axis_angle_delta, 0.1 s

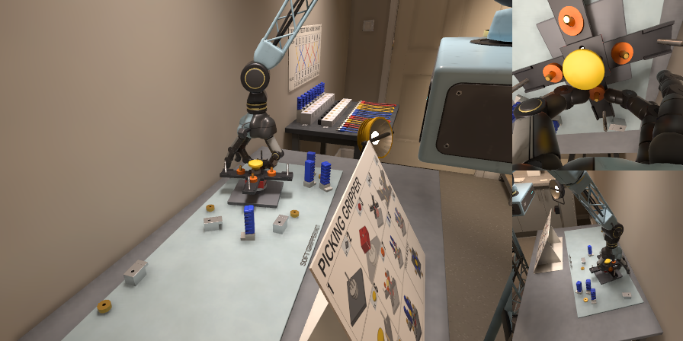R 615 -289 86, 0 1 -100, 100 -4 0, 21, tips 0 -24 158, 30 101 173, 0 20 160, -30 100 174. Camera 173 515 505, 44 -79 -43, -88 -47 -4

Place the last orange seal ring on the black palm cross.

position: 0.0 0.0 0.1; gripper: 2.2; thumb: 0.0 0.0 0.0; index: 0.0 0.1 0.0; middle: 0.0 0.0 0.0; ring: 0.0 0.0 0.0
